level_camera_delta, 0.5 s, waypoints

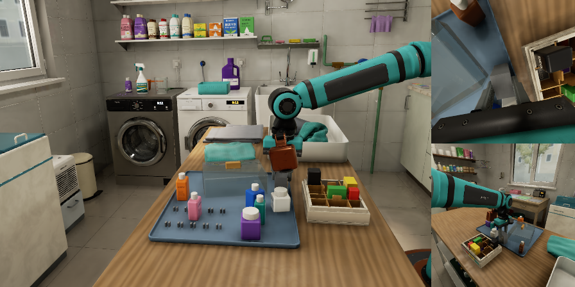R 190 402 964, -1 100 0, 96 1 -28, 36. Base. Camera 1293, -1 29 96, 100 3 0

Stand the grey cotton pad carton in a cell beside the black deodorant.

R500410500500500500490 B500500500
